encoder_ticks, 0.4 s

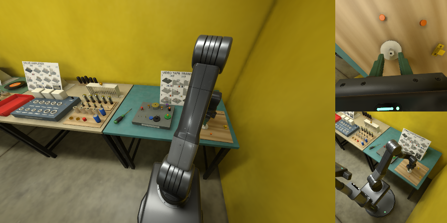R joints 16 42 94 0 44 -78, 493 -192 902, 1 0 -100, 88 -48 0, 31. Torso joints 481. Base. Head 8 43. Camera -87 11 1527, 72 10 -69, 14 -99 0
2230,2521,3113,2049,2554,1165,31,481,0,0,2048,2140,2543

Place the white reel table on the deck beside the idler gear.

2229,2554,3120,2049,2514,1165,31,481,0,0,2048,2139,2543
